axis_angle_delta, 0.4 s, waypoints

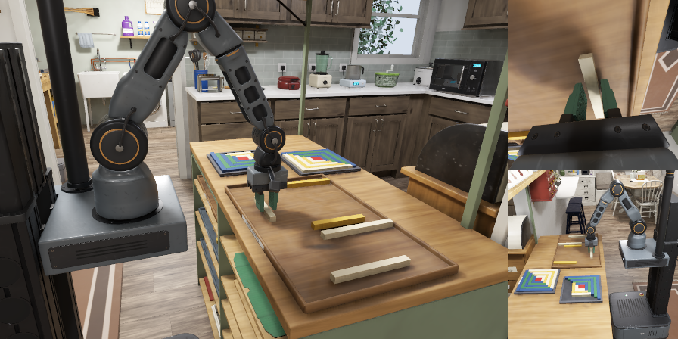R 422 -16 35, 0 0 -100, -100 3 0, 26. Base. Camera 103 -757 435, 33 88 -35, 94 -35 2

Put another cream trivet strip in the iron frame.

position: 0.0 0.0 -0.4; rotation: -0.09 -0.98 -0.18 0.1; gripper: 0.0
base: 0.0 0.0 0.0
